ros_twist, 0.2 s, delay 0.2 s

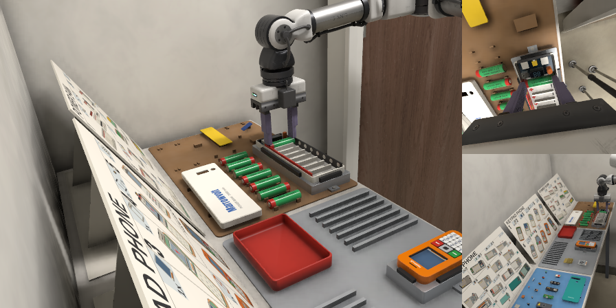R 580 -264 52, 0 0 -100, -91 -41 0, 52. Base. Camera 670 556 405, 3 -90 -43, -99 2 -10

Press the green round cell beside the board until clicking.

twist: {linear: {x: 0.000, y: 0.000, z: 0.044}, angular: {x: 0.00, y: 0.03, z: 0.01}}
gripper: {position: 0.072}
cmd_vel: {linear: {x: 0.000, y: 0.000}, angular: {z: 0.00}}
